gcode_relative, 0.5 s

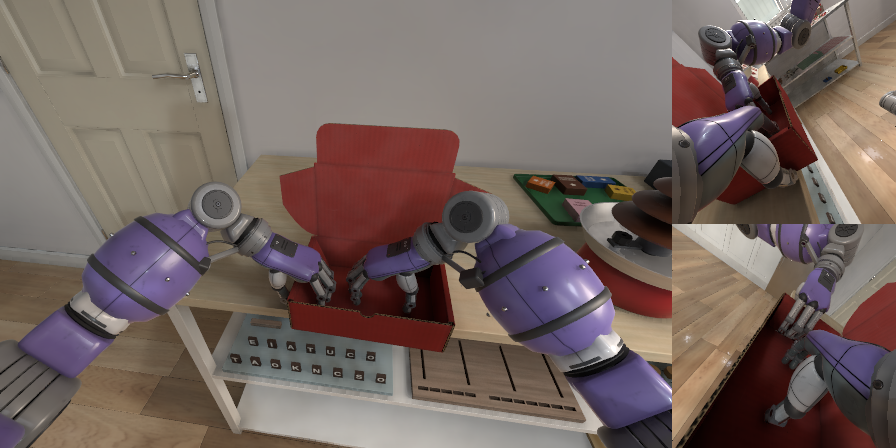R 548 -23 777, 1 1 -100, 11 99 1, 73, tips 15 3 124, 21 90 125, 4 91 126, -13 91 122. L 525 109 780, 0 -14 -99, -1 99 -14, 32, tips 15 -22 125, 21 -69 126, 4 -70 125, -12 -70 122. Base. Camera 203 12 1198, 80 11 -59, 13 -99 0

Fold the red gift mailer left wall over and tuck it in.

T1 G91 G1 X0.0 Y0.0 Z0.0 A0.0 B0.0 C0.0 S72.4
T2 G91 G1 X0.6 Y4.3 Z1.2 A0.0 B-0.1 C-1.2 S0.0
T2 M100 (thumb) 4.1 -41.4 -17.8
T2 M100 (index) -0.9 21.2 -9.0
T2 M100 (middle) 0.0 12.1 -4.2
T2 M100 (ring) -0.2 6.9 -1.9
